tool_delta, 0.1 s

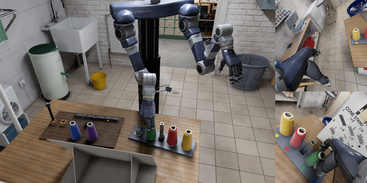R 42 777 811, 0 100 0, -9 0 -100, 57, tips 15 11 125, 24 82 126, 6 83 126, -10 40 63, -21 40 56. L 448 592 973, 0 100 0, -26 0 97, 96, tips 15 12 123, 21 -106 124, 4 -106 125, -13 -107 122, -28 -104 102. Base. Camera 1756, -2 57 82, 100 4 0

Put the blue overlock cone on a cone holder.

R500500488500500500499t500501500i500500500m500500499r500500501l500501501 L500500500 B500500500
